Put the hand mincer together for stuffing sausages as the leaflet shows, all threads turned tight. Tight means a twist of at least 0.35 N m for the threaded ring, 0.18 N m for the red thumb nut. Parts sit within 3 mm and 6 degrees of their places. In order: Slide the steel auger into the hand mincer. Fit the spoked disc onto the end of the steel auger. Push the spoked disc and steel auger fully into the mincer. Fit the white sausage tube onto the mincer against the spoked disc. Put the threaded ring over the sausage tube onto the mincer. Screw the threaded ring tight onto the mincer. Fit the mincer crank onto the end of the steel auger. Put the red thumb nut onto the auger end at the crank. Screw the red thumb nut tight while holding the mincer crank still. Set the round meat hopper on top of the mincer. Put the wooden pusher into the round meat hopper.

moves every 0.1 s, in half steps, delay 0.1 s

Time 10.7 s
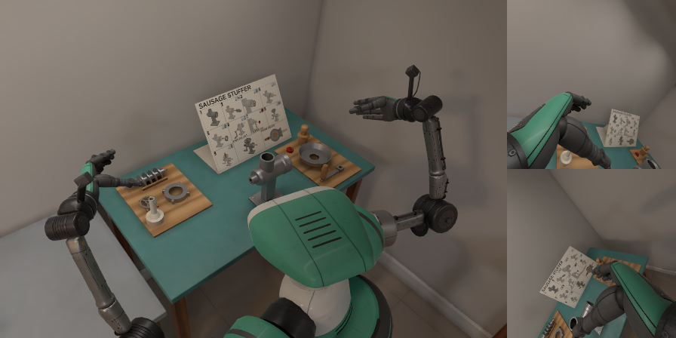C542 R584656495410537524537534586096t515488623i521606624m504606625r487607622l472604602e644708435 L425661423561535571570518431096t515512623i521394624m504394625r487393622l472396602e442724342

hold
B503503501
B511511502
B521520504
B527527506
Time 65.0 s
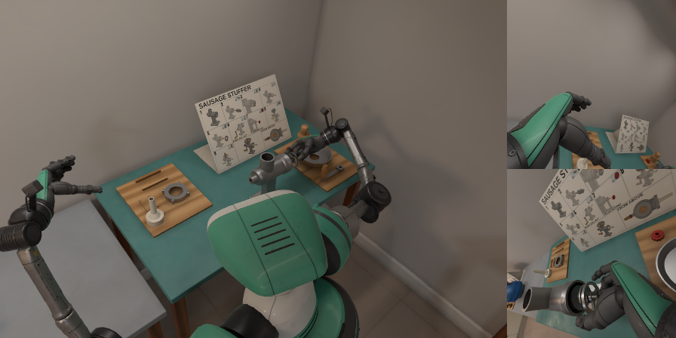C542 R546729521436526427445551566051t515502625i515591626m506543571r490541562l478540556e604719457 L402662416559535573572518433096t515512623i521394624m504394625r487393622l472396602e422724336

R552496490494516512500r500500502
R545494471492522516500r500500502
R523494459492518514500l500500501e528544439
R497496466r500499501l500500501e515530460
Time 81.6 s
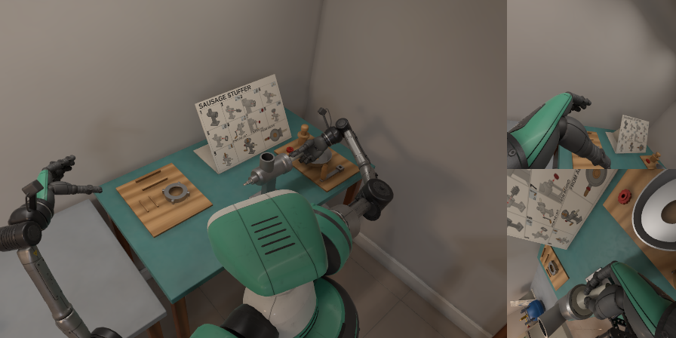C542 R546728522421503439472587540005t515536623i523550623m512563625r490543556l478542551e605716457 L402661416559535573572518433096t515512623i521394624m504394625r487393622l472396602e422724336

hold
Rt500517494m497483492
Rt497504499m500495499
R500498500t496498500i500499499m502501500
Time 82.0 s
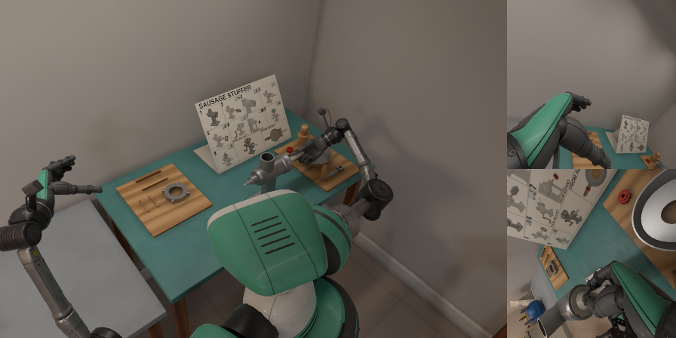C542 R546729522421503439472587540004t520538623i523552623m507562625r490543556l478542551e605716457 L402662416559535573572518433096t515512623i521394624m504394625r487393622l472396602e422724336

Rt497497500i500501500m502502500
R500498498t498497500i500502500m502502500
Rt499497500i500503501m501502500
Rt499494500i501509501m500506500r500499502l500499501
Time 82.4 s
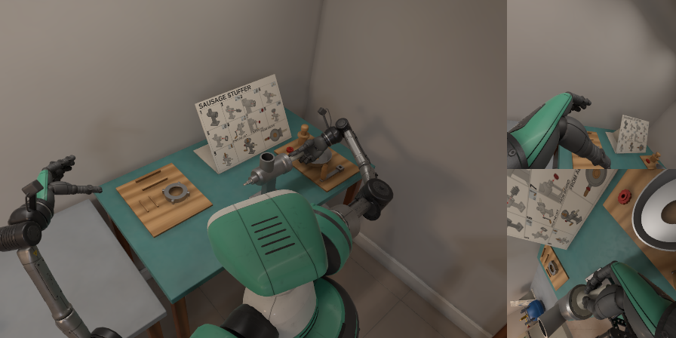C542 R546728522421503439472587540010t517534624i523553623m510565626r490543556l478542551e605716457 L402661416559535573572518433096t515512623i521394624m504394625r487393622l472396602e422724336

Rt499488500i501516502m499511499r500498503l500499503
Rt499484501i501521502m498514500r500498507l501498505
Rt499482501i500522502m498515500r500500504l502497504
Rt499481501i500521501m498516500r500500503l501499504
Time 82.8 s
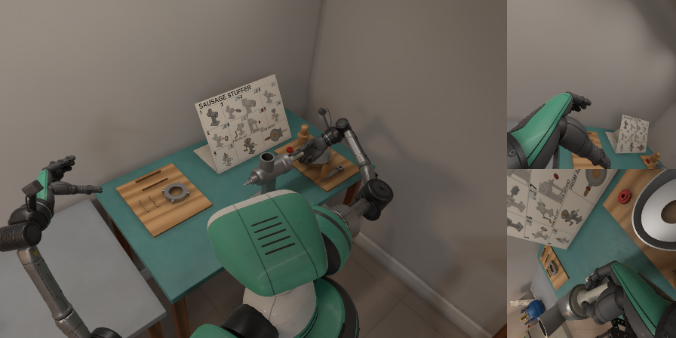C542 R546728522421503439472587540040t516520624i524572625m508578625r490541561l478540555e605716457 L402661416559535573572518433096t515512623i521394624m504394625r487393622l472396602e422724336

Rt500481500i500519500m499516500r500500502l500499504
Rt500482500i500518500m499517500l500500503
Rt500483498i500514499m499516500r500500502
Rt500489498i500509499
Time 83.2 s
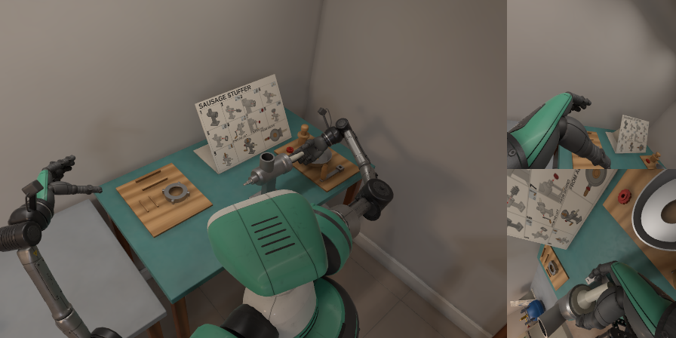C542 R546728522421503439472587540082t515499625i524595626m507596626r490541564l478539559e605716457 L402661416559535573572518433096t515512623i521394624m504394625r487393622l472396602e422724336

Ri500506498
Rr500499501
hold
Rr500499501
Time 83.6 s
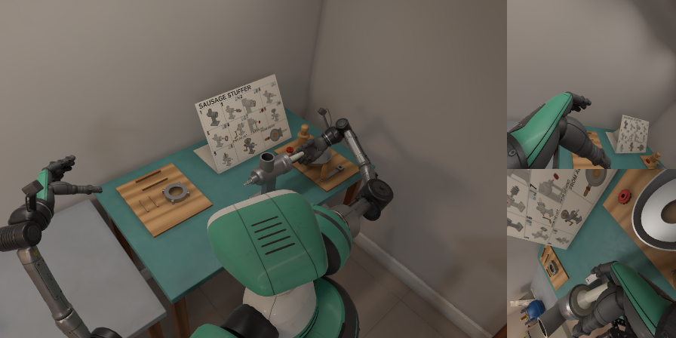C542 R546728522421503439472587540096t515488623i524606624m506607626r490540565l478539559e605716457 L402661416559535573572518433096t515512623i521394624m504394625r487393622l472396602e422724336

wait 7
R504500504
R516500513
R531500523
R545500535
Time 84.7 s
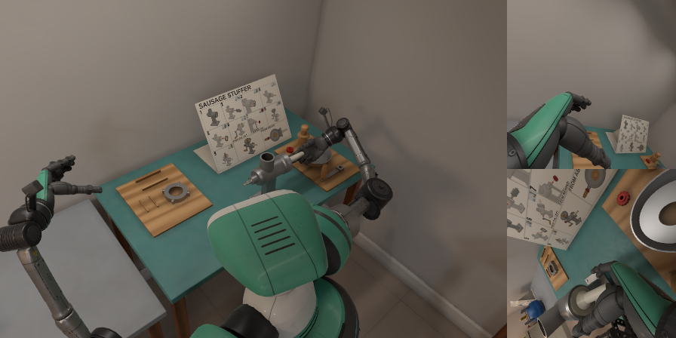C542 R548728524421503439472587540096t515488623i524606624m506607626r490540566l479539559e604714459 L402661416559535573572518433096t515512623i521394624m504394625r487393622l472396602e422724336

R543498541
R513482542502498494500
R477464539504496486500
R441452530505494478500
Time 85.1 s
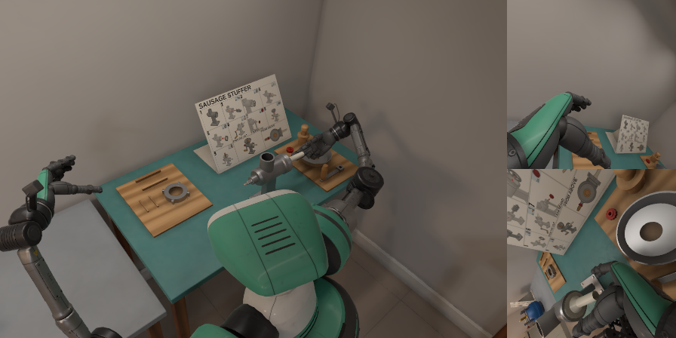C542 R554726533422505438474588540096t515488623i524606624m506607626r490540566l479539559e594707469 L403661416559535573572518433096t515512623i521394624m504394625r487393622l472396602e422724336

R415446519507494476500
R402450509511496476500
R398458501513498478500
R396466493513502480500
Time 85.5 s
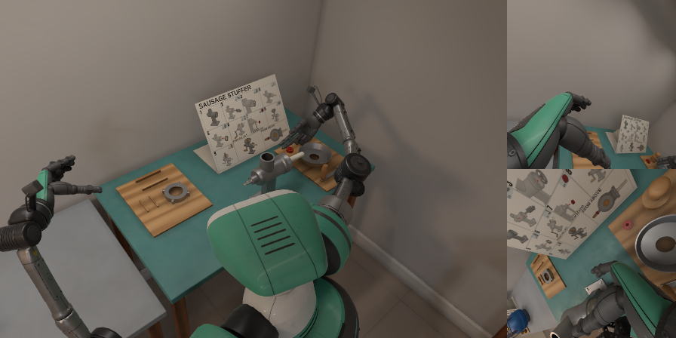C542 R536716536426524436489588546096t515488623i524606624m506607626r490540566l479539559e587701473 L402662416559535573572518433096t515512623i521394624m504394625r487393622l472396602e422724336

R396474487515506480500
R395480483517508479500
R395484479519508479500
R395488475519508479500
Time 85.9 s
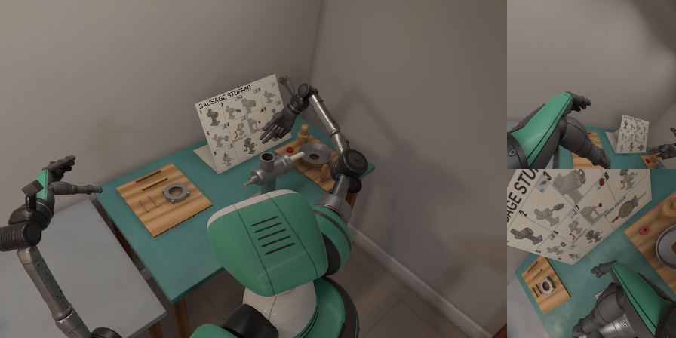C542 R516712534429540442502583555096t515488623i524606624m506607626r490540566l479539559e585699474 L402662416559535573572518433096t515512623i521394624m504394625r487393622l472396602e422724336

R395492473519508479500e468478511
R395494471519510481500e464470511
R395496469521512481500e456468509
R397504467521512479500e450466510
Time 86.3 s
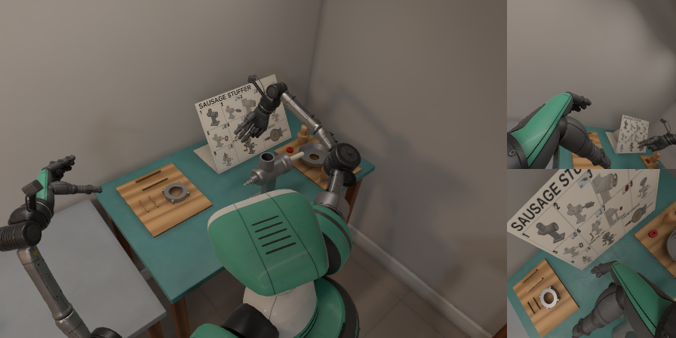C542 R490711527434561456521571567096t515488623i524606624m506607626r490540566l479539559e575693477 L402661416559535573572518433096t515512623i521394624m504394625r487393622l472396602e422723335

R399510465523514479500
R399512463523514479500
R405522459523516479500
R411532459525518479500
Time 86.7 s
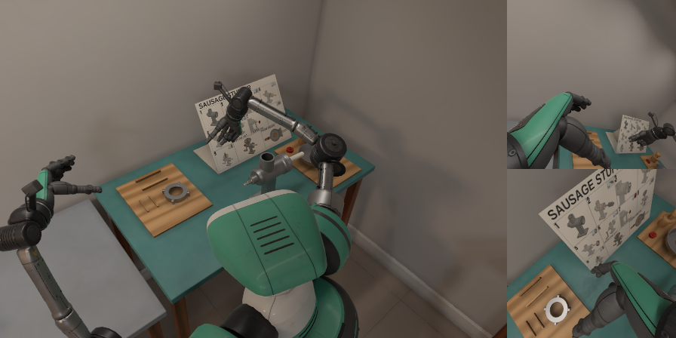C542 R468715520441577475538554575096t515488623i524606624m506607626r490540566l479539559e560686479 L402661416559535573572518433096t515512623i521394624m504394625r487393622l472396602e422724336

R419542458525520481500
R429552458523520481500
R439558456523520481500e416484489
R447564456523522483500e411486483
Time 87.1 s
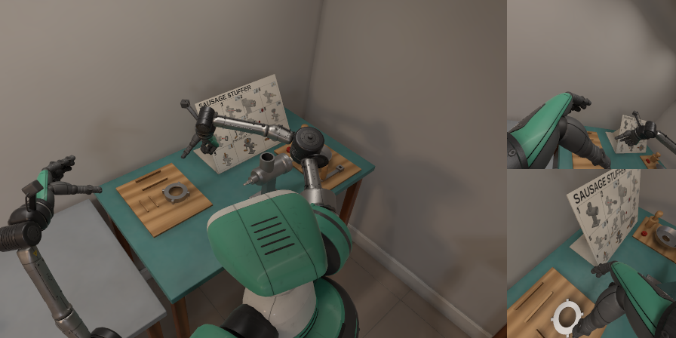C542 R451725512452588498556532577096t515488623i524606624m506607626r490540566l479539559e542682478 L402662416559535573572518433096t515512623i521394624m504394625r487393622l472396602e422724336

R453570455523522483500
R457576457523522483500
R459572459524522485500
R465560465520518487500
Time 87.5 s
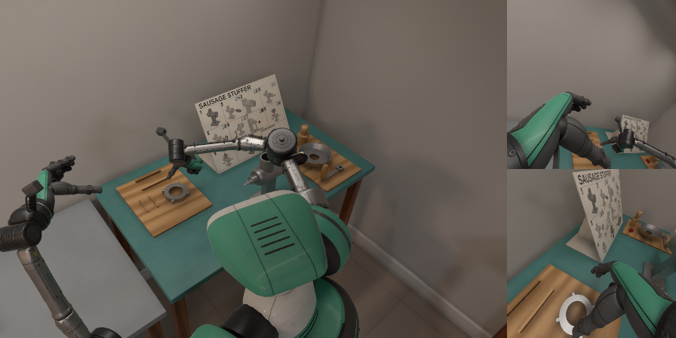C542 R442741503465591522571511570096t515488623i524606624m506607626r490540566l479539559e522684472 L402662416559535573572518433096t515512623i521394624m504394625r487393622l472396602e422724336

R475544473514514492500
R490522484
R498506496502502498500
hold
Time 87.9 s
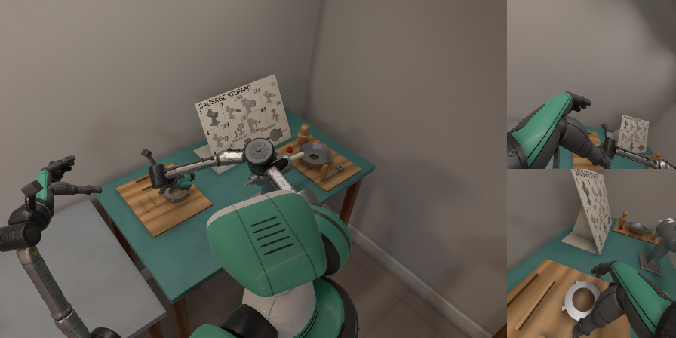C542 R437749499472590532577501564096t515488623i524606624m506607626r490540566l479539559e513687468 L402662416559535573572518433096t515512623i521394624m504394625r487393622l472396602e422724336

hold
hold
hold
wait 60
R500520502500500502500
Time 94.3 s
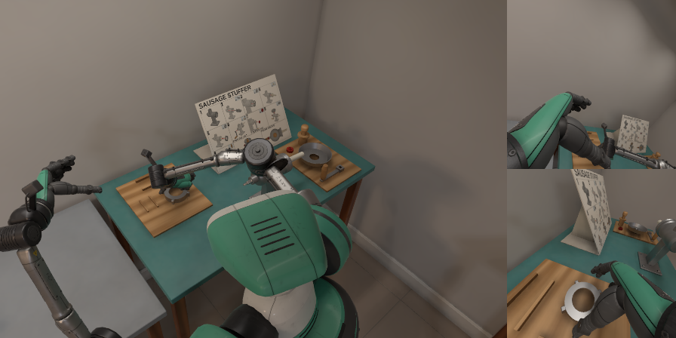C542 R437749499473591532577501564096t515488623i524606624m506607626r490540566l479539559e513687468 L402662416559535573572518433096t515512623i521394624m504394625r487393622l472396602e422724336

R498542506e492514498
R496550510502502502500
R496544508
R498530504502500502500
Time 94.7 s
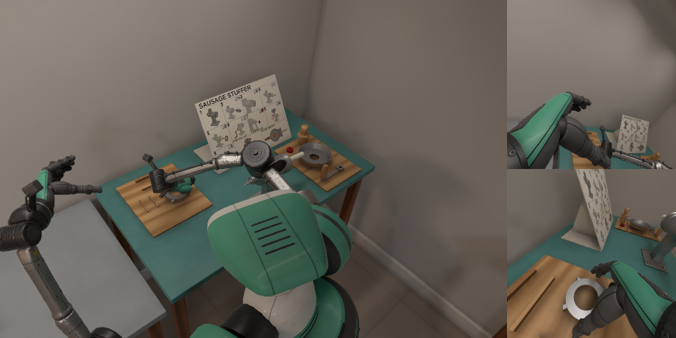C542 R437756500472590533577501563096t515488623i524606624m506607626r490540566l479539559e512690468 L402661416559535573572518433096t515512623i521394624m504394625r487393622l472396602e422723335

hold
hold
hold
hold
